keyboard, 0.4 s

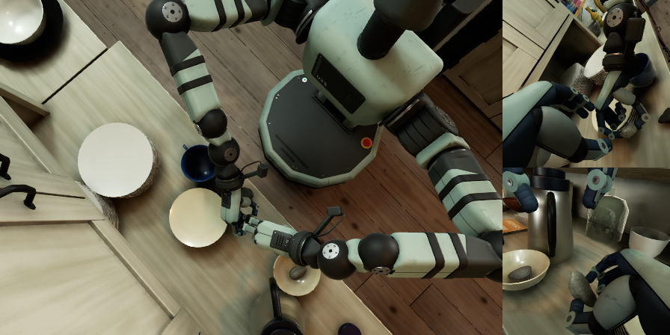R -5 953 -14, 56 72 -40, -47 -12 -87, 16, tips 14 19 91, 14 58 92, 5 38 54, -8 36 48. L 21 849 -23, -21 97 8, 94 22 -25, 40, tips 13 -13 104, 20 -65 106, 5 -65 105, -8 -34 55. Camera 1048, -1 99 13, 100 1 0

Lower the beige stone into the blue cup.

R> a7 r19 w8 k7 e3 l13 x15 L> a16 f4 w10 e4 j2
